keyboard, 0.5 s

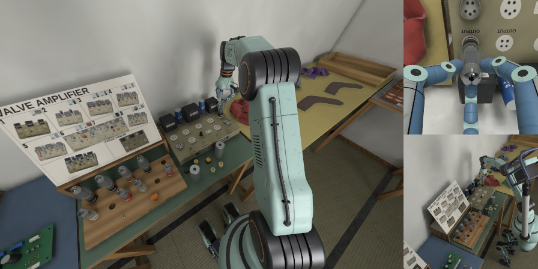R 116 461 635, -1 100 0, -100 -1 -4, 25, tips 0 -19 145, 18 11 146, -18 10 146. Base. Camera 629, 0 77 64, 100 0 0

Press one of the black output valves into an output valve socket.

> a1 f13 x15
